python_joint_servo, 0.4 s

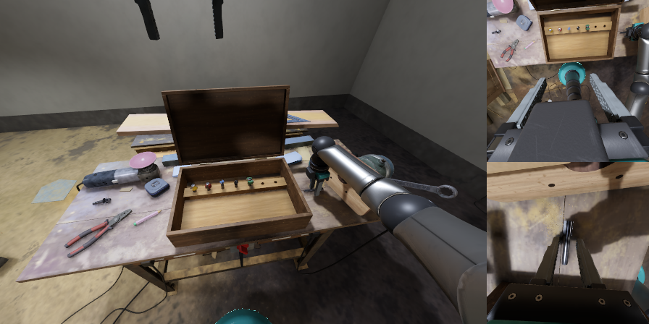R joints 40 38 -35 63 39 -88 -82, 458 -372 794, 0 -17 -98, -100 0 0, 30. L joints 147 2 -130 54 -26 104 -142, 400 19 1317, 0 0 -100, 0 -100 0, 80. Torso joints 279. Camera 92 -13 1334, 73 -12 -68, -16 -99 0
right.servo_j([0.692, 0.666, -0.619, 1.106, 0.688, -1.542, -1.434])
right.gripper.move(0.030)
left.servo_j([2.572, 0.033, -2.261, 0.936, -0.462, 1.813, -2.474])
left.gripper.move(0.080)
torso.move(0.279)

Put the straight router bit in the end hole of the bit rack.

right.servo_j([0.695, 0.665, -0.619, 1.104, 0.687, -1.544, -1.434])
right.gripper.move(0.000)
